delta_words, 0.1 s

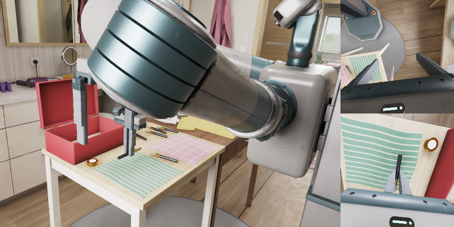R -135 484 990, 0 100 0, -81 0 58, 12. L -130 231 581, -1 100 0, -60 0 -80, 128. Base. Camera 534, 2 30 95, 100 -7 0

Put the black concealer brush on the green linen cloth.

R right 11 down 17 near 34 cw 1 close 12 L right 0 tipaway 0 B500500500
